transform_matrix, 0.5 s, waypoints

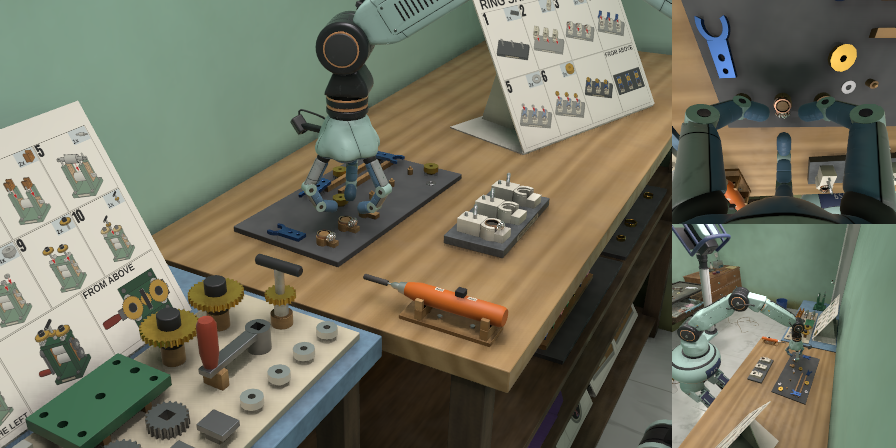R 563 190 46, 1 0 -100, -56 -83 0, 36, tips 0 -26 132, 22 13 132, -23 13 133. Base. Camera -14 1125 584, 48 -75 -46, -85 -53 -2
matrix: 0.826 -0.564 0.006 0.563 -0.564 -0.826 -0.005 0.190 0.008 0.000 -1.000 0.046; gripper: 0.036; thumb: 0.000 -0.026 0.132; index: 0.022 0.013 0.132; middle: -0.023 0.013 0.133
base: 0.000 0.000 0.000

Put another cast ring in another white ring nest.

matrix: 0.826 -0.564 0.014 0.563 -0.564 -0.826 -0.001 0.191 0.012 -0.007 -1.000 0.024; middle: -0.023 0.013 0.132
